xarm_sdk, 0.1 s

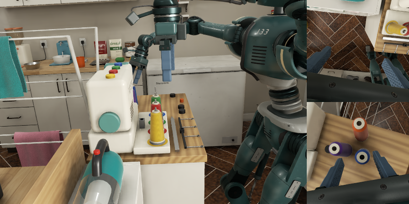R 572 -363 140, 39 16 -91, 37 -93 0, 63. L 502 306 328, 0 0 -100, -26 -96 0, 110. Base. Camera 618 960 480, -10 -94 -33, -99 13 -5
right.set_servo_cartesian([572.1, -362.8, 139.9, -179.7, -25.0, 21.8])
right.set_gripper_position(485)
left.set_servo_cartesian([501.5, 305.8, 328.2, -179.8, 0.2, -15.2])
left.set_gripper_position(850)
base.move(0.0, 0.0, 0.0)

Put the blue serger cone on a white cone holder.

right.set_servo_cartesian([576.5, -368.6, 140.4, -180.0, -25.1, 22.2])
left.set_servo_cartesian([501.4, 306.0, 328.2, -179.9, 0.2, -15.2])
base.move(-0.1, 0.0, 0.0)
